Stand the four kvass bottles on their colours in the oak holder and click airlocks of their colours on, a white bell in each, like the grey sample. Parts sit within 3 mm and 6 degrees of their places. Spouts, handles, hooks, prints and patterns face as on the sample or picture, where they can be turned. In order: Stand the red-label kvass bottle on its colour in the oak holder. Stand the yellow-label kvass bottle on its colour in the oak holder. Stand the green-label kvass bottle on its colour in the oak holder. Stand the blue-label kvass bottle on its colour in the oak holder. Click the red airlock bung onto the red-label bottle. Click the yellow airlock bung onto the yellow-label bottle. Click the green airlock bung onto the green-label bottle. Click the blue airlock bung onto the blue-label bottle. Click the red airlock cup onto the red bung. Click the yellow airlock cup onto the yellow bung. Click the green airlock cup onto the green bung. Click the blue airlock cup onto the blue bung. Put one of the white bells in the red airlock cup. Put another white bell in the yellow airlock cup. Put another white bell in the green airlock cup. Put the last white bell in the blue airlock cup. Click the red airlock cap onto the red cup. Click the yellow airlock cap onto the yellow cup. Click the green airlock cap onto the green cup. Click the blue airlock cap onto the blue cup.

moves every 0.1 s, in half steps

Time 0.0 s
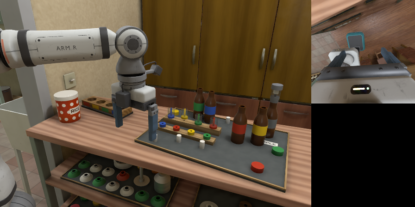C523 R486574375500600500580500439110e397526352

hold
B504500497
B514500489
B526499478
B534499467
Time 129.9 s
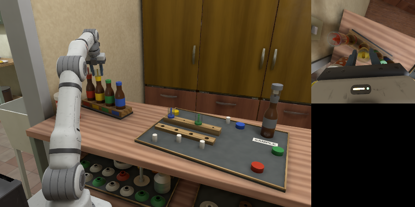C523 R415581556499596528600500506043e421547450

hold
hold
hold
hold
hold
R500480500
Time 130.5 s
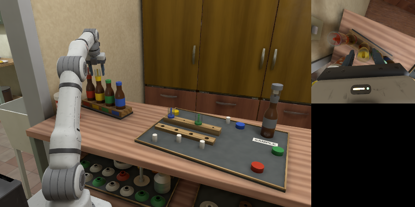C523 R415580556499596527600500506054e421548451

R500456500
R504430499
R511420496
R542432480500506500500
R576456463498510501500
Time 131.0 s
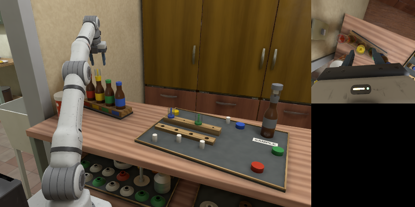C523 R421564554499596527600500503054e422554458

R598482447496512499500
R604504445496512499500
R601524448496512499500
R603528447496514499500
R604526445496514499500
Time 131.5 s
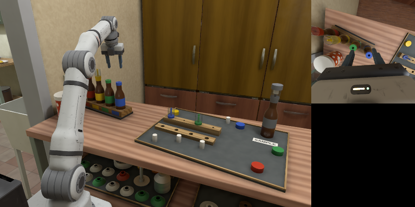C523 R444567541502597524600500494054e432541441

R603526447496512499500
R601528448494512500500
R600528446494512500500
R601526448496512499500
R601528448496512499500
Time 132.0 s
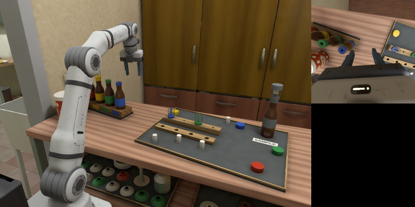C523 R471574528503598519599500483054e439537431

R602528446496514501500
R602528446496514501500
R600526446496512499500
R601526448494512500500
R601528448494512500500
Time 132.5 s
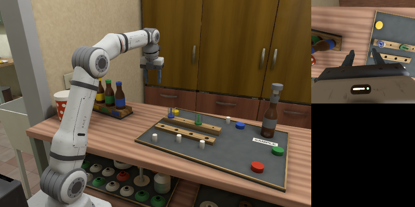C523 R496581514504599515596500472054e447536427

R603530447496512499500
R600528446496514499500
R600526446496514501500
R601528448496512501500
R603528447496512501500
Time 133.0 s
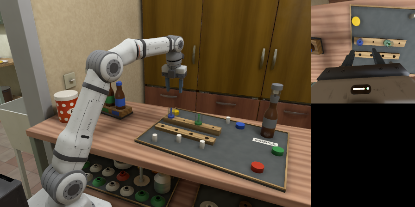C523 R523588501505599511592500461054e458539426

R600528446496512499500
R596532447496512499500
R589538452494512502500
R579544459496512501500
R559548468498508501500
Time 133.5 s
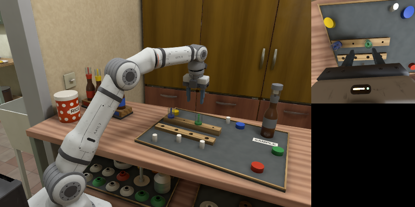C523 R548599487504600507587500451054e472546427

R537548479
R518538490
R505528496
R499514498
hold
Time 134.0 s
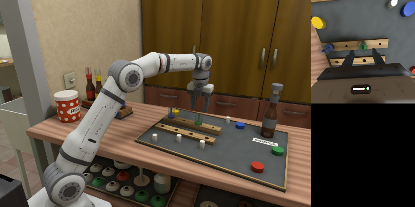C523 R552606485504600506587499450054e475548426

R500500500
hold
R500502500
R500514500
R501528502
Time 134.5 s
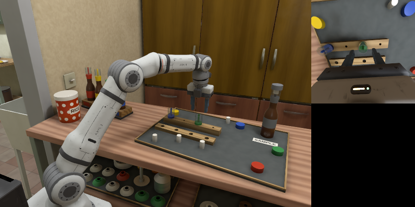C523 R552608485504600506587499450054e475548426

R501546502
R500554500
R499552498
R499542498
R500528500
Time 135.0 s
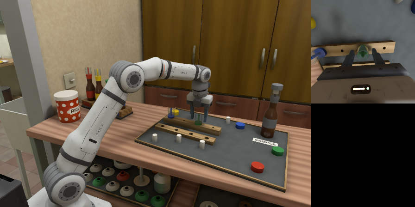C523 R552620485504600506587499450054e476549427

R500518500
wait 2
R500500500
hold
R500500500500500500460
R500498500500500500460
R500498500500500500460
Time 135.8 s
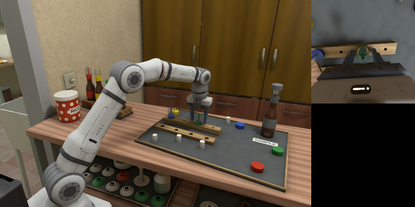C523 R552622485504600506587499450050e476549427

R500500500500500500460
R500500500500500500460
hold
hold
hold
R500480500
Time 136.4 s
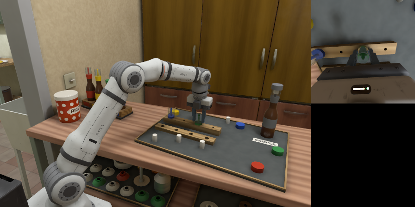C523 R552622485504600506587499450035e476549427

R498458501
R494432502
R490416508
R477408520500496500500
R459412535500494500500
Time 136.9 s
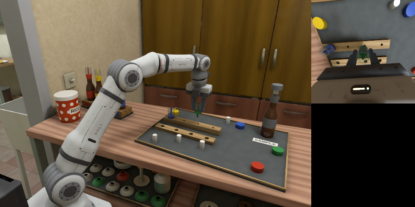C523 R550607486504600506587499451035e474548427

R440424549500492500500
R426438558500490500500
R417456563498490501500
R414468564499490503500
R411472563501492502500
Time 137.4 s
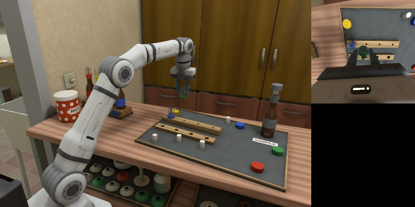C523 R531590502504600506591499458035e466546432

R409472561503492501500
R405474558500490500500
R405474556500490500500
R404474554500490500500
R404472553501490502500
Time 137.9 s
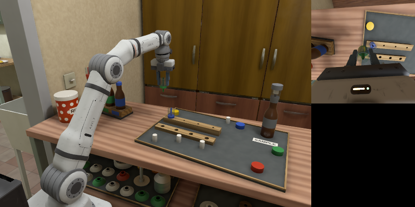C523 R509584515504600507594499465035e456544437

R402474549501492502500
R402476549501492502500
R399474546500490500500
R399472544500490500500
R397472540500490500500
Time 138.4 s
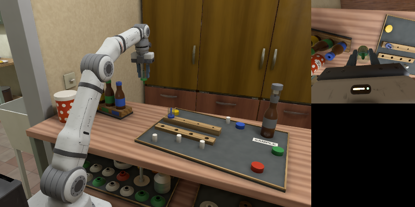C523 R481576529503600507596499474035e447545443

R397474540501492502500
R396474536501492502500
R395474534501490502500
R394474530500490500500
R394478528500490500500
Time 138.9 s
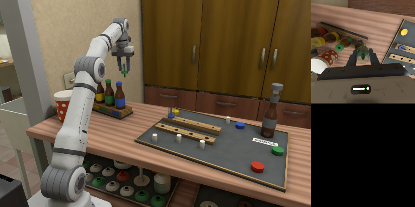C523 R455570538502600507598499482035e437549451

R397486525500492500500
R406496522501492502500
R429514515501494502500
R451528510
R474530504
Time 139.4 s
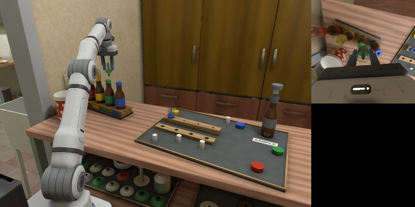C523 R434571543501600507599500487035e428551455

R490524501
R500514500
hold
hold
hold
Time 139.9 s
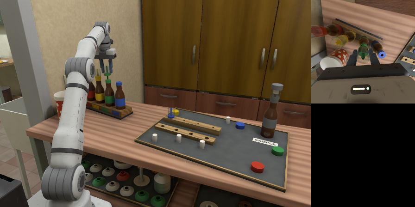C523 R432574544501600507599500487035e428550453

R503504497
R505508496
R503512497
R499514498
R499510498
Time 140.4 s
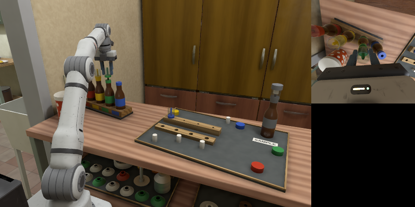C523 R433577543501600507599500487035e428548451

R500504500
hold
R500500500
R500502500
R499508498
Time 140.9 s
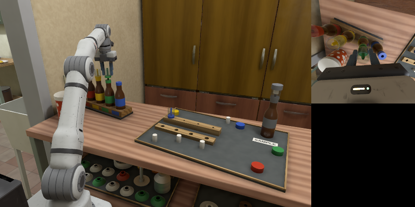C523 R433578543501600508599500487035e428548451

R499518498
R499524498
R500526500
R500526500
R500532500
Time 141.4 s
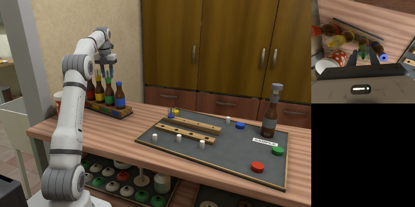C523 R433581543501600509599500487035e428546449

R501540502
R501548504
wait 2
R500548506
hold
R500544506
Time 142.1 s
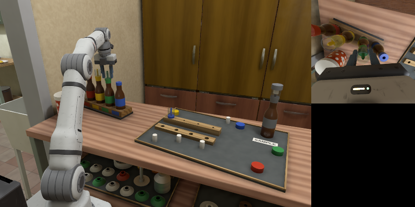C523 R433581542501599511599500487035e428545448

R502528506
R501512504
R501502504
R501496502
hold
